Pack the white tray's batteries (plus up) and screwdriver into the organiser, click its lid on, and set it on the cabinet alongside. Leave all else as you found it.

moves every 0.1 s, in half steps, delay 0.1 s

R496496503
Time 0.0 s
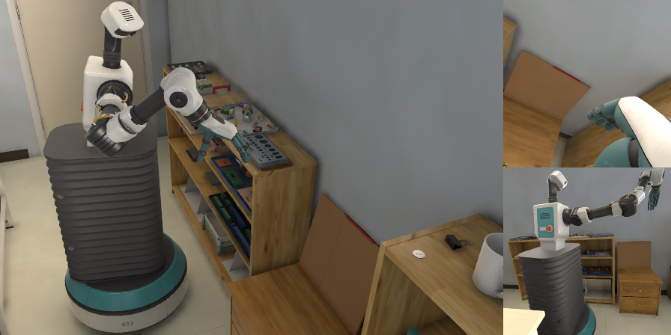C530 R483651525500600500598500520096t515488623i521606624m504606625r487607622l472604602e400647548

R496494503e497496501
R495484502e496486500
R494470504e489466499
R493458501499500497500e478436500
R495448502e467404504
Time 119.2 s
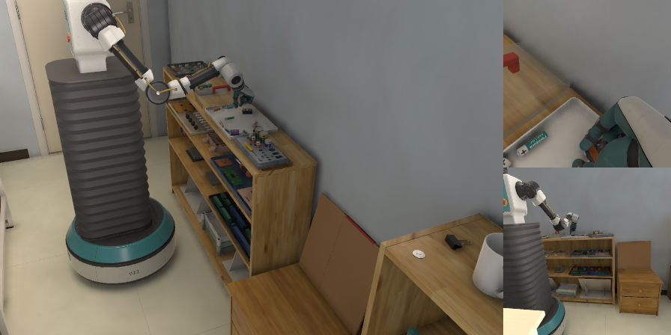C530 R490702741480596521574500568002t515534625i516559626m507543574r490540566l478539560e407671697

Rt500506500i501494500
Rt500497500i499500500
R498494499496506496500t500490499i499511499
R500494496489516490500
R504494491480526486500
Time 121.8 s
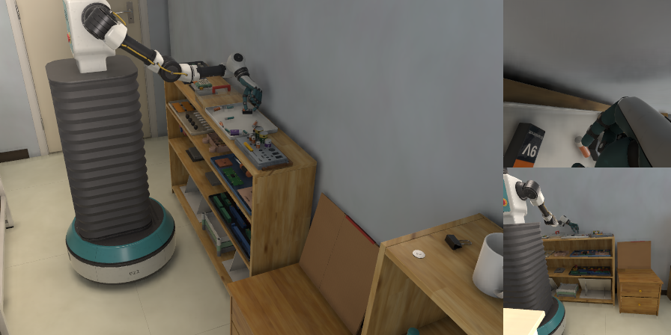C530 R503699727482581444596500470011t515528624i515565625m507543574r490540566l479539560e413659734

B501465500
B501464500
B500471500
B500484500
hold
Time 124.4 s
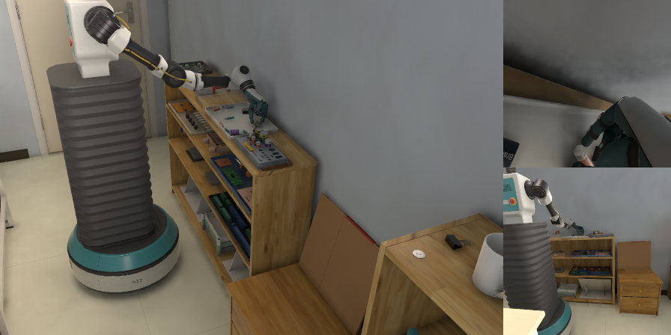C530 R510709712483581444596500471008t514531624i515565625m507543574r490540566l479539560e420659719

Rt501504500
Ri501494500
Rt500504500i501494500
Rt500501500i500498500
Rt500505499i501494498m500500499r500500499l500500499
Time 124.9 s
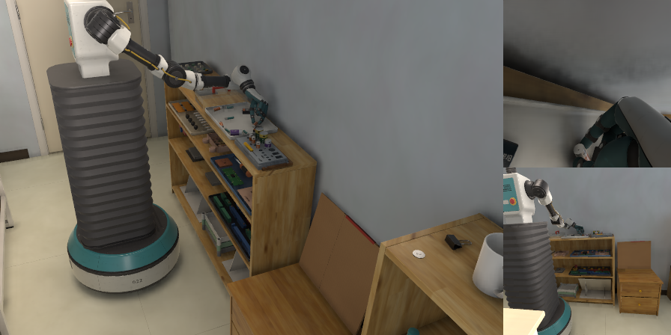C530 R510708712483581444596500471002t515535625i515562626m507543574r490540566l479539560e420659719

Rt501507498i502492497m500500497r500500497l500500497
hold
R496498500t501508497i502491497m500500497r500500497
R496488500m500500497r500500497l501501498
R496472498502500501500m500500497l501501498
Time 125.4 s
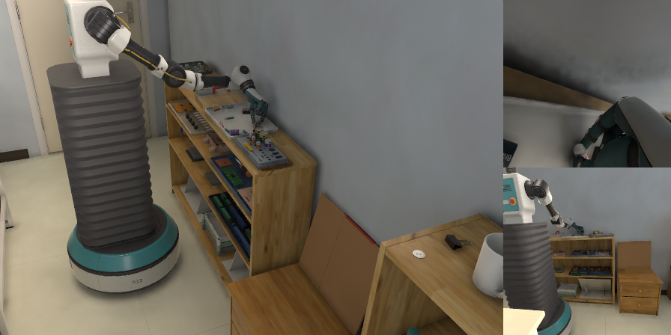C530 R510708711483581444596500471001t515536624i516561626m507544571r490540563l479539557e420659719

R497454487507500504500t500507498i500493498m500500497r500500497l500501498
R498442472517504511500t501505499i500495499m500500497r500501498l500500498
R500442455529506517500
R502442443539506520500t501506499m499500500
R502450434543504517500m500500501l500500501
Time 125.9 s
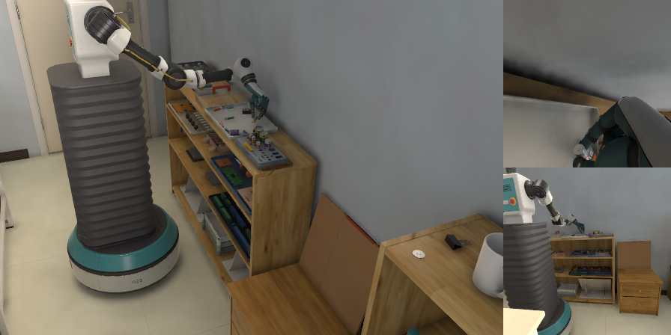C530 R510701708479584450595507470001t515535624i516560626m507544567r490541560l479540554e421660715

R501454431546504514500
R499460430546504510500t501507498i501493498
R497462429549504505500i501492498m500500499l501500500
R497466427549502500500t500508498r500501499l500500499
R496468424547500495500t500508497i501491497m500501498l500501498
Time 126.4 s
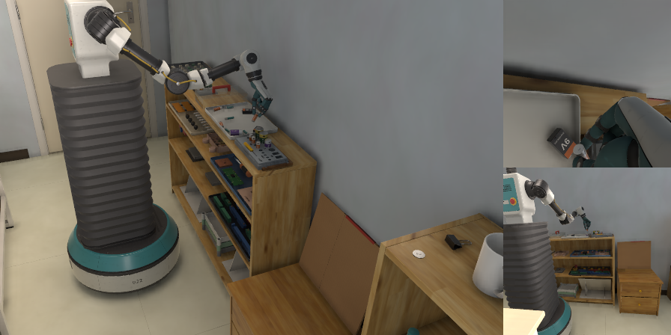C530 R510690692467594488592529475001t515536625i516560626m507544567r490541560l478540555e427659694

R495472426546498489500r500501498
R495476430545498487500
R495480430544496484500t501508498i501493498
R495482430543496481500m500500499
R493486429542494479500t501509498
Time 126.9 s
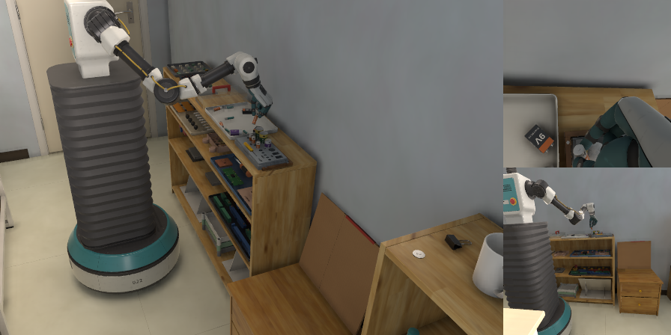C530 R510685675475594523595529488002t515535624i516559625m507545566r490542558l478541553e422657661

R493490429541494476500i501492498
R494496432539494475500
R496502433538494474500
R497514436534494477500
R498528441531496478500
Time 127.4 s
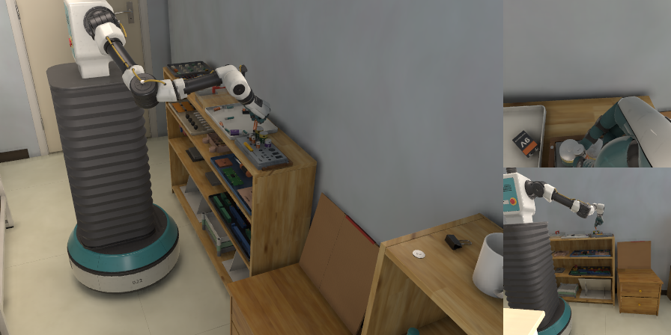C530 R509683661487586549599515500001t515536625i515560626m507545565r490542558l478541553e409644631

R498538454524498483500
R497544474
R496536494504500496500
R496520503t501507498i501493498
Rt501505498i501495498m500499501r500500501
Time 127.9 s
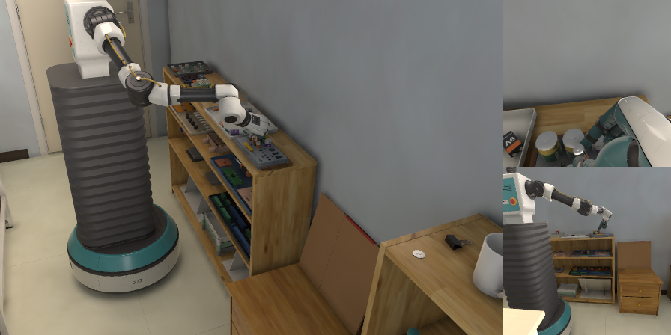C530 R509692651497577564600500504001t515536625i515560626m507545565r490542558l478541553e407642629

R497498501500500500500m500499502l501499501
R497496501t501506498r500499502l501499502
Rm500500502
hold
hold
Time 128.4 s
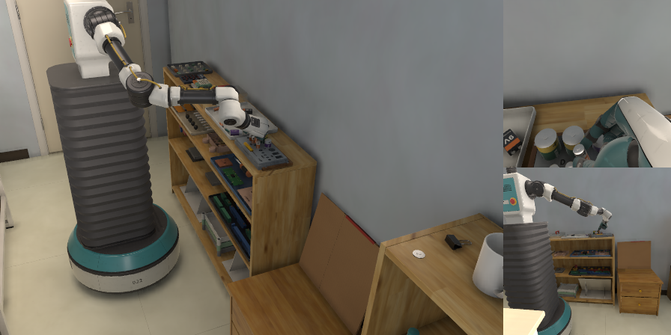C530 R509693651497576564600500504001t515536624i516560625m507544567r490541560l479540554e407643629

hold
R496494503
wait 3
R496504500498494499500
R494510499496488496500
R495512502497488496500
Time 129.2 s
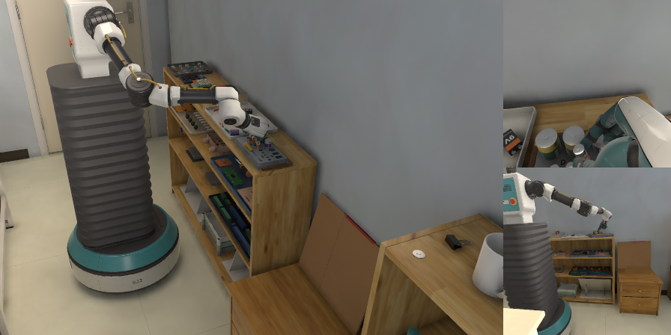C530 R509693651497577564600500505001t515536624i516560625m507544567r490541560l479540554e407643629

R496506503
R497500505
R495498506
R495500502508500502500
R497500496515500501500
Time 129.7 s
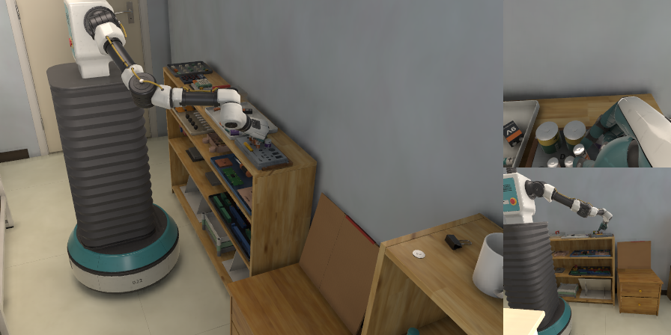C530 R509695651495578563599498511001t515536624i516560625m507544567r490541560l479540554e409644631

R499502493513500500500
R498502495
hold
hold
hold
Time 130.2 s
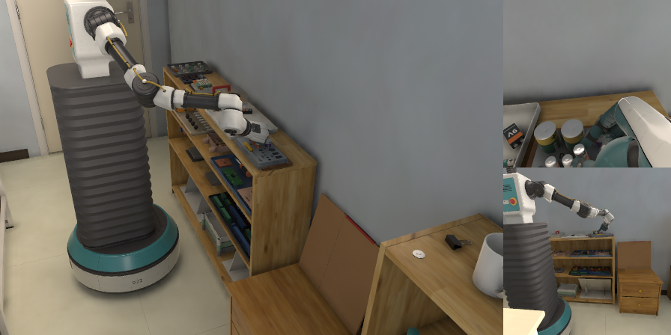C530 R509696649494573568599498511001t515536624i516560625m507544567r490541560l479540554e412645634

R496500498494500499500
R498506495489500499500
R497512496487500498500
R497516501489500499500
hold
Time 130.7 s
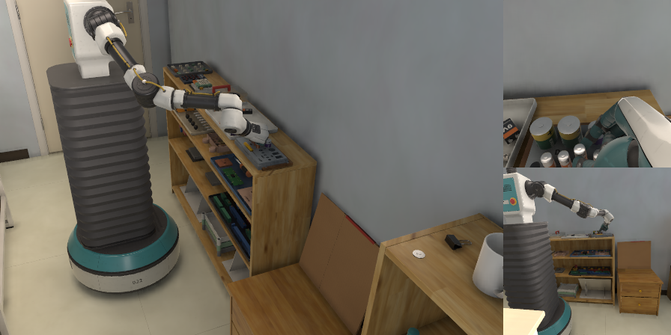C530 R509698648494576564599498511001t516536624i516560625m507544567r490541560l479540554e411645634

R496502503
hold
hold
hold
Rt500504499i500496499
Rt500502500i500499500
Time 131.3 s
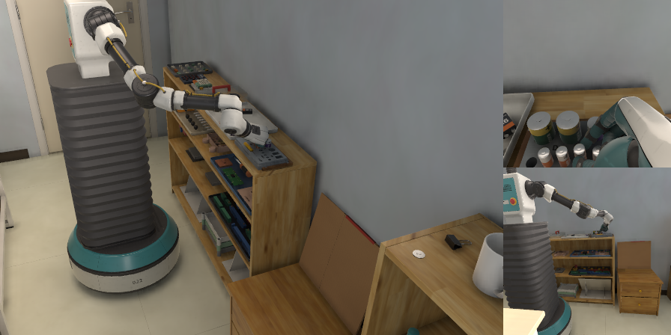C530 R509700648494578562599498511001t516536624i516560625m507544567r490541560l479540554e411646634

Rt500499500i500501500
Rt500497500i500503500
Rt500495500i500504500
Rt500495500
Ri500501500m500500502r500500502l500500502
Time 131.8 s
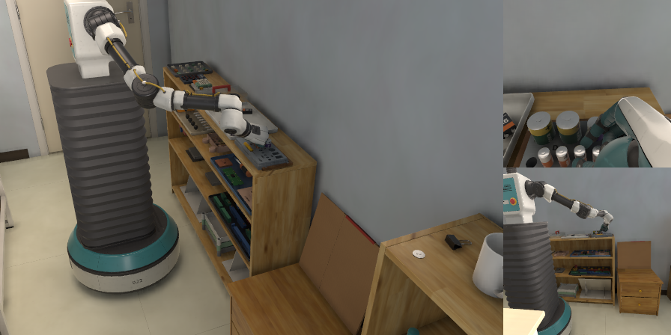C530 R509700648494578562599498511005t515533625i516563626m507544568r490541560l479540554e411646634

Rm500499504r500500503l500499503
R496494503m499500505r499500503l500498503
R496478503m499499503l500499503
R496462504m500500502r500500502
R488450523498496499500m500500502r500500502
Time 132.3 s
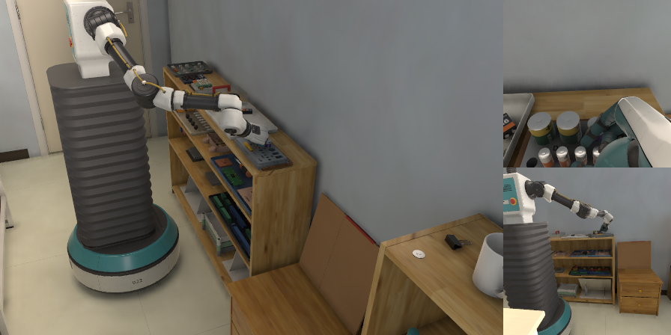C530 R509699648494578562599498511009t515530625i516564626m506543572r490541563l479539558e411646634

R478450549494492499500
R462460584489484499500r500499501
R449474611486480497500r500499501
R443486628486476497500
R443492632484474496500
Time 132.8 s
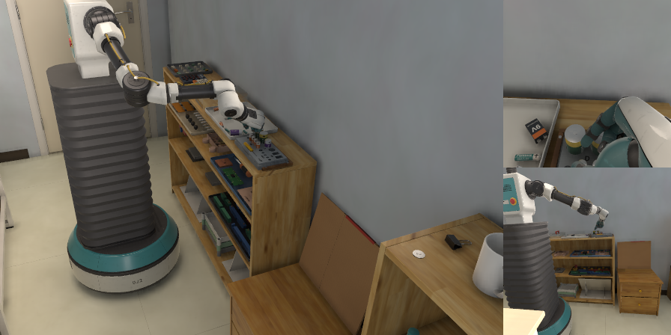C530 R503690662490582557598499520009t515530625i516564626m506543574r490540565l478539559e404641626

R443496632486474497500
R444500629485474495500
R443502631485474495500
R443504631486476493500
R443506632486476493500
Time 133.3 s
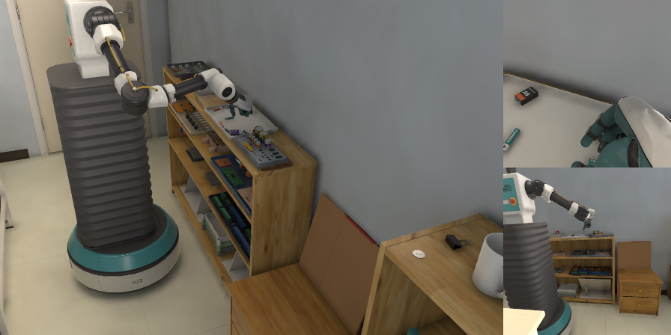C530 R489690693482589542592499540009t515530625i516564626m506543574r490540566l478539559e401654633

R443508631486474493500
R442508630486474493500
R442510630487474491500
R443510626488476492500
R446510616488476492500
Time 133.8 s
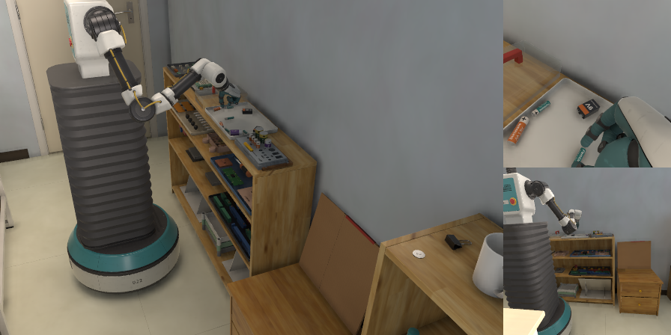C530 R475693723481594528581499558009t515530625i516564626m506543574r490540566l478539559e397678667

R455506594492482494500
R468504564494486495500
R483502534
R493500514
hold
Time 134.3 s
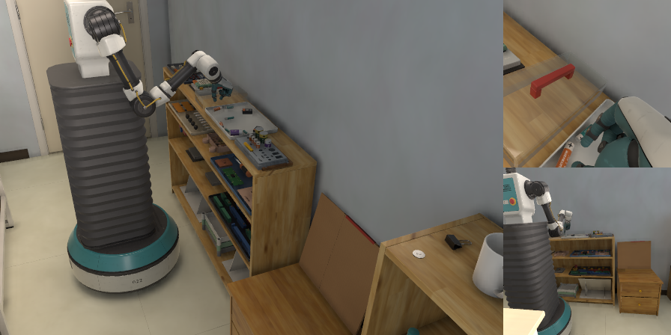C530 R467695743482597519572500569009t515530625i516564626m506543574r490540566l478539559e391684697

hold
hold
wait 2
R497500501
hold
hold
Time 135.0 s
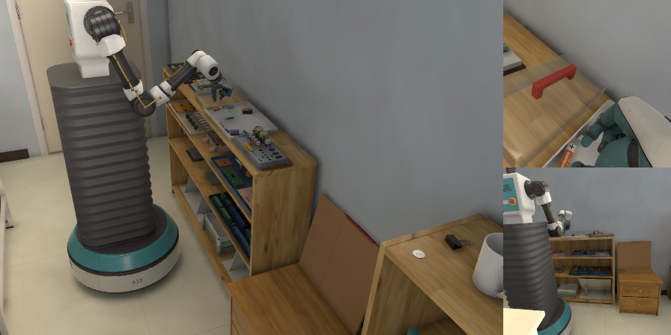C530 R467695743482597519572500569009t515530625i516564626m506543574r490540566l478539559e391684697

hold
R498502504t500505500i500494500
R496508507t500504499i500495499
R492520516499502502500t500505500i500495500
R489528521499504502500t500503499i500496499
R493536519t500506498i501493498m500500497r500500498l501501498
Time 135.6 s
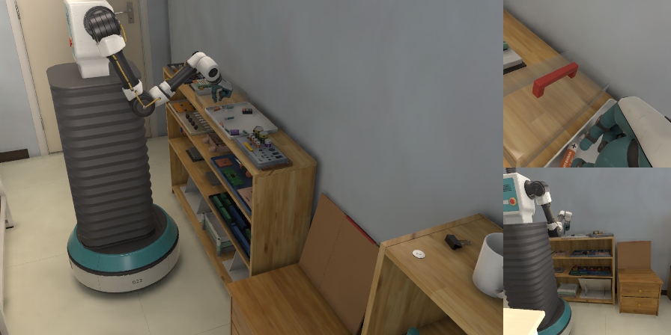C530 R466697744482597519573500569003t515533624i516559625m506543574r490540566l478539559e389684699

R495538511t500501500i501498500m500501500r500500501l501500501
R498526504t500504499i501496499m500500499r500500499l500500499
R497512501t500498501i500502501m500500502r500500501l500500501
Ri499503501l500500501
R497498501t499497501r500500501
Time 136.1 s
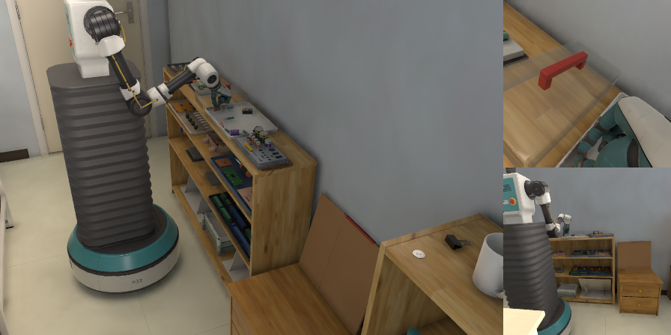C530 R465705746482596519574500568000t516538623i517554624m506544573r490540565l479539558e386685701

Rt499497502i499504501
Rt499497501
Ri499503500
Ri500501500
Rt499497501
R501500498
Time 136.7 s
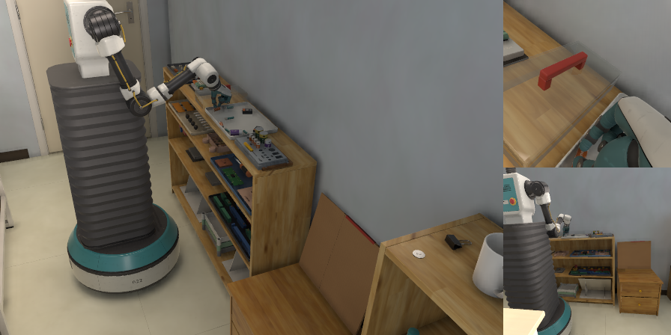C530 R465705746482596519574500568000t515536624i516558625m506544574r490540566l479539560e386685701

R504500496
R506502492
R504502491t499497500
R504502493
R504502493
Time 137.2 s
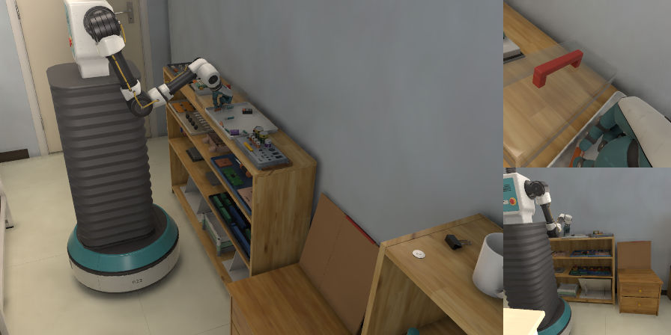C530 R467705745482596519574500568001t515535625i516559626m506544574r490540566l479539560e387685699

R505502494
R504498493498500499500
R502490496i499500500
R498484499t500501500
R495478506
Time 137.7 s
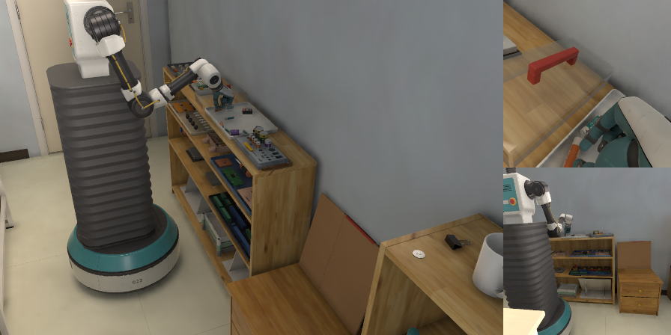C530 R468704743482597519574500568003t514533625i516559626m506544574r490540566l479539560e388685697

R490480511t500502500
hold
Rt500501500i500499500
R497496501i500499500
Ri500500499
Rt500497500i499503500
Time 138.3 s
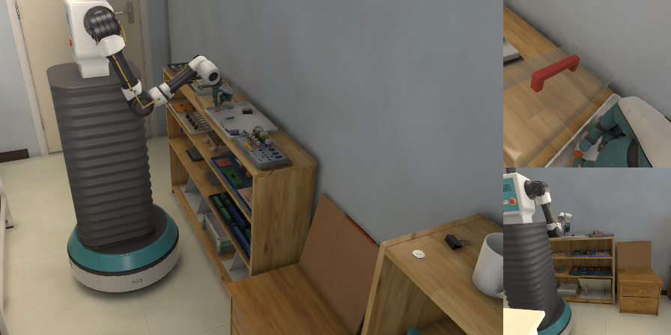C530 R467702745482597519574500568001t515535625i516558626m506544574r490540566l479539560e388685699

R499496502497492496500t500493500i499508500
R498496504493482492500
R498494504487468485500
R496494503484456479500
R496494503482446473500
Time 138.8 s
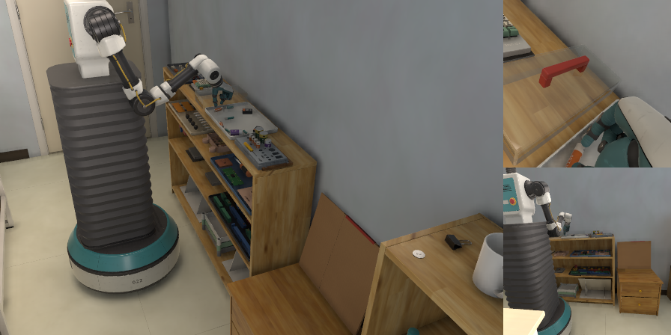C530 R467701744487598511563500578011t515528625i515565625m506544574r490540566l479539560e389684700

R496494503484440470500
R495494502485438468500
R494494499488438465500
R495492497494438463500
R494494495497440465500
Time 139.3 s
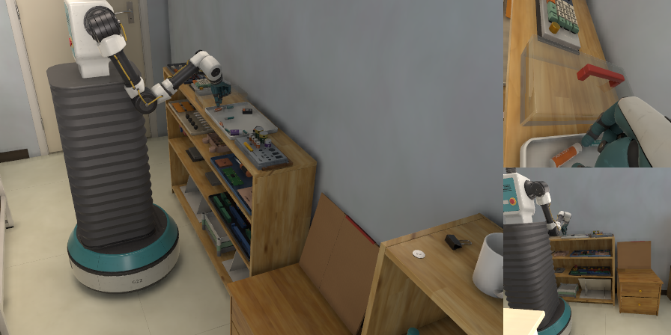C530 R468701744512599498518500598011t515528625i515565625m506544574r490540566l479539560e391683703

R495496493500440464500
R495496493505438464500
R496496491509438464500
R496496489511438465500
R498498490513440469500
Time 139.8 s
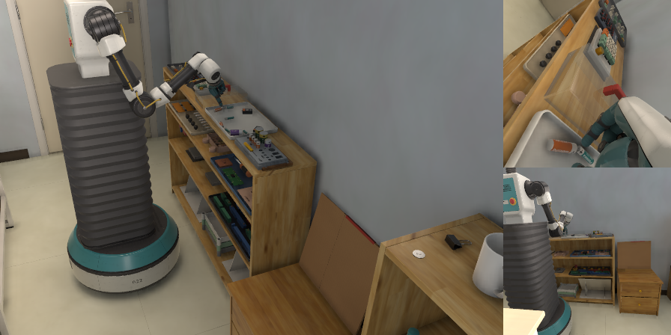C530 R468700743538591513468500595011t515528625i515565625m506544574r490540566l479539560e391684695

R500498491517442471500
R501498494516454477500
R501498494513466484500
R499496497508480493500
hold
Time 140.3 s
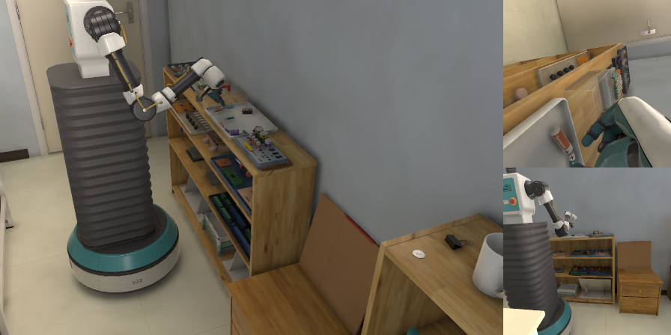C530 R469699742545580540434500575011t515528625i515565625m506544574r490540566l479539560e395682680

R497498501501498498500
hold
hold
R490512511
R485526517
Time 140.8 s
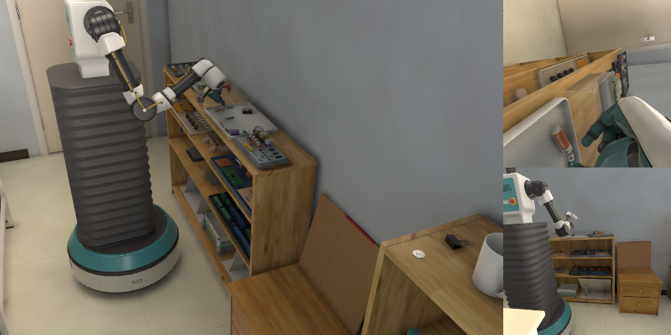C530 R468699741545579542432500574011t515528625i515565625m506544574r490540566l479539560e395682679

R489534513
R500530500
R506526492
R507524490
R504514493
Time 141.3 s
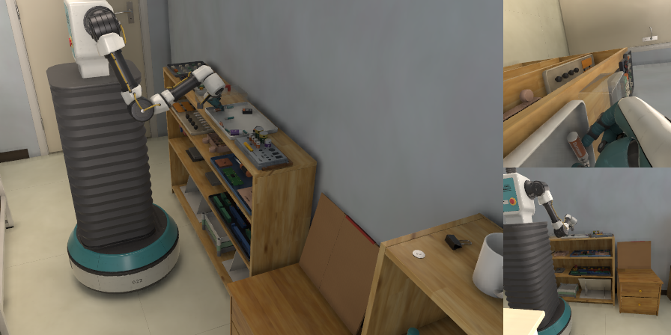C530 R468707743545579542432500574011t515528625i515565625m506544574r490540566l479539560e392683681

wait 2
Rt501500500
hold
Rt501506500i501495500
hold
Ri501494500
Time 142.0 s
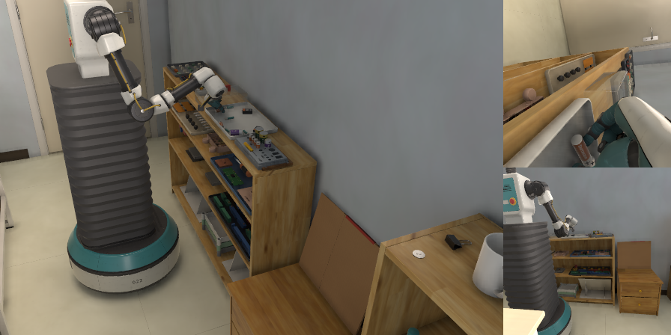C530 R468708742546579542432500574011t514529625i515566626m506544574r490540566l479539560e393683680

Rt501505500i501493500
Rt501505500i501493500
Rt500505500i501492500
Rt500503499i501494498
Rt501507497i502490496m500500498r500500498l500500498
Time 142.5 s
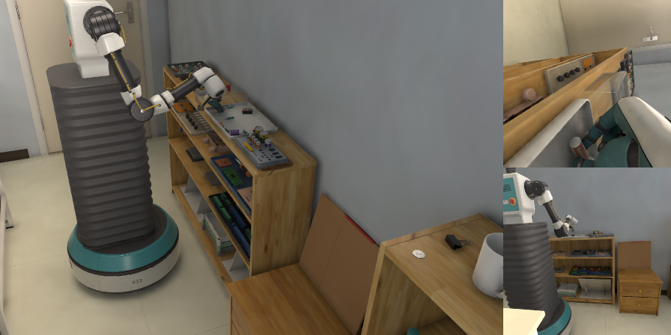C530 R468708742546579542432500574002t515535625i515561627m506544574r490540566l479539560e393683680

Ri502490496m500500497r500500497l501500497
R499500502t501510497i502488497
R500490500i502489497m500500497r500500497l501501497
R503474499499504502500t501509498m500500497r500500497
R510464489500516500500t500508498i501491497m500500497l500500498
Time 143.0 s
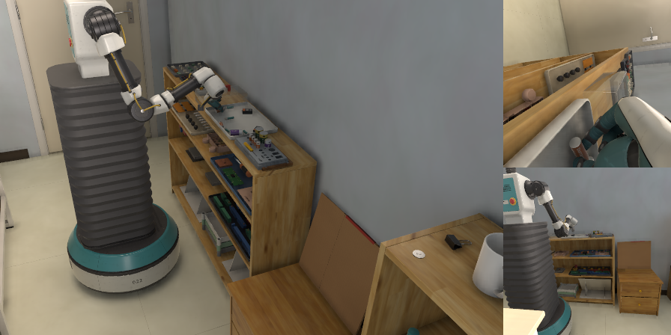C530 R468708742545579542432500574001t515535625i516559626m506544571r490540563l479539557e393683680

R521466475500534500500t501507498i501493498m500500497r500501498l500500498
R531478460498552499500l500501499
R538484452500564500500
R541490449500568500500
R543496450499568497500
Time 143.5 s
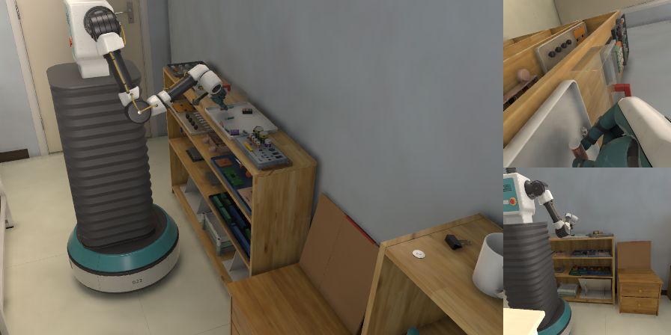C530 R475702734555579526458500591002t515535625i516559626m506544567r490541560l479541554e390683674

R547500452499570497500t501508498
R547504452498570499500t501509498i501492498
R542508456498564499500i501491497m500500499r500501499
R537514462498554499500t501510497i501490497m500500498l500500499
R524520474499538497500r500501498
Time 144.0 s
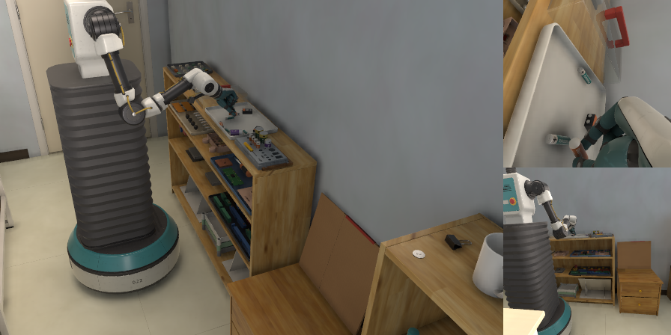C530 R486703720560579492513500599001t515535625i516559626m506544567r490541560l479541554e384685677

R513526487498520499500l500500498
R502524496m500500499
Rt501507498i501493498
Rm500500501r500500501l500500501
R499500502500500500500l500500502
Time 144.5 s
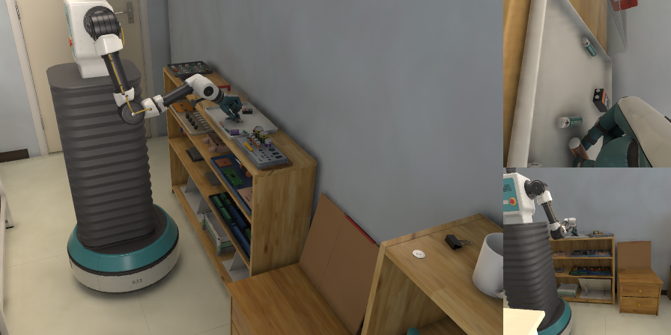C530 R489708716559579481530500595001t515535625i516559626m507544565r490542558l478541552e383686680

R499500502m500500502r500499502
Rt501505499i501495499
Rt500502500i500498500m500500499r500500499l500500499
Rt500499500i500501500m500500499
Rt500497500i500503500
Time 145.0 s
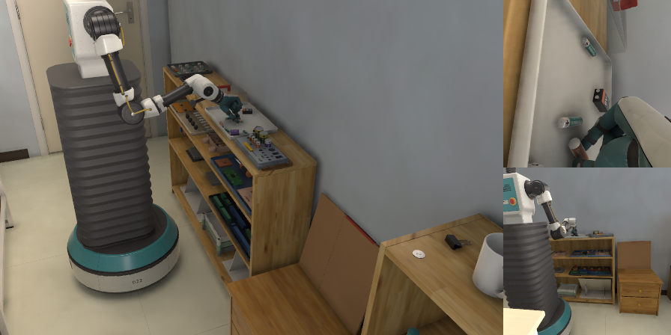C530 R489708716559579482530500595002t515534625i516559627m507544567r490541560l478541554e382686680

Rt500495499i499505499
Rt500493499i499508499m500499503r500499503l500500502
Ri499508499m500498504r500499504
Rt500497500i499507499m500498504l501498503
Rm500499503r499500503l501498503
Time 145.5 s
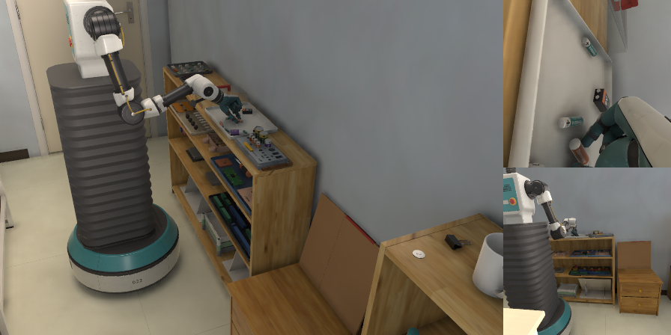C530 R489708716559579482530500595011t514528624i515566625m507543569r491541561l478541554e382686680

R502496501503500508500t501501500i501500500m499501505r500499504l501499505
R504492500506500519500t501505499i501497500m499502503r500500503l500500503
R510490498512500535500t502509498i501493499m500501499r500500499l500501499
R513490497514500547500t501505499i500495499m500500497r500500497
R515490496518500558500i500498500m500500497r500500497
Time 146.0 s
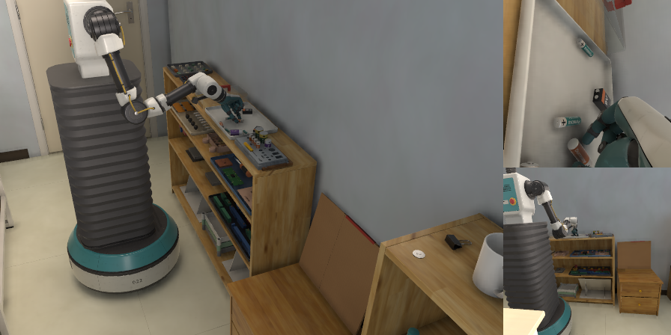C530 R490708716549586485530500595009t515531624i516567625m506543573r490540565l478539559e388685678

R516492495518500563500m500500497r500500497l501501498
R516492495520500564500t499495501i499501501m500501504r500500504l500499503
R516492495520500564500t500499500i500499500m500500504r500500503l500499503
R515494496520500562500t500496501i500501501m500500502r500500502l500500502
R515496496520500559500m500500502r500500501l500500501
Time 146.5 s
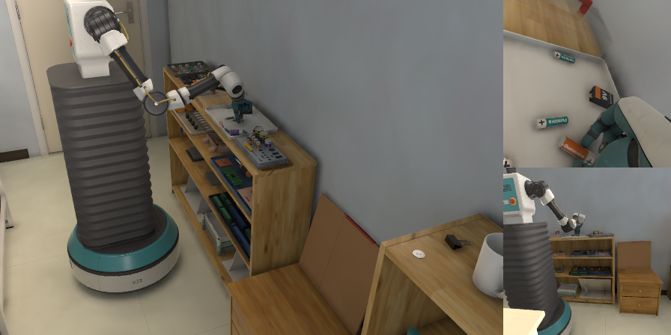C530 R492708715501600499530501596008t515531624i515565625m506543573r490540565l478539558e411673675

R513498497515500550500r500500501
R508498497512500539500
R503498499507500526500
R498500499505500516500
hold
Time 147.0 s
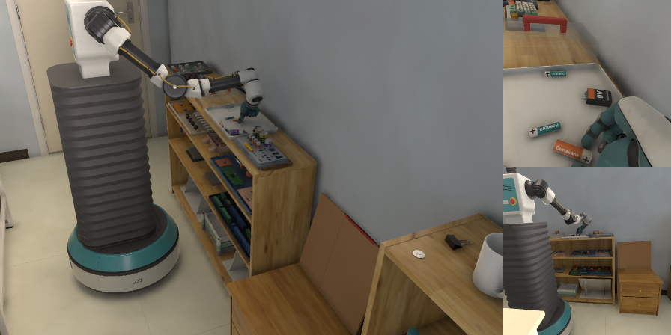C530 R494708715464593511530500596011t515529624i516566626m506543574r490540566l478539559e428658682

R497498501501500503500
hold
hold
hold
Rt500505500i500494500
R496496500
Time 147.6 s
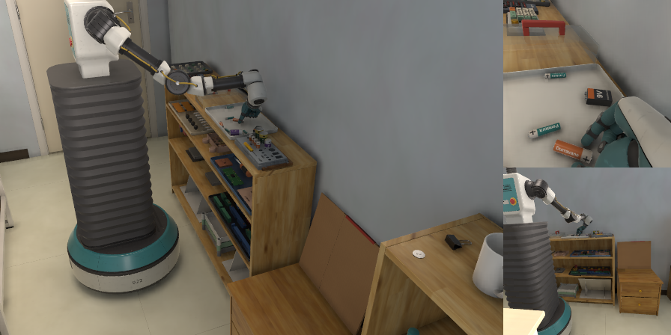C530 R494708715459590513530500596011t515529624i516566626m506543574r490540566l478539559e430655684

Ri500493500
Rt500504500i501493500
Rt500504500i501493500
Rt500501500i501496499
Rt500506498i501493497m500500498r500500499l501500499
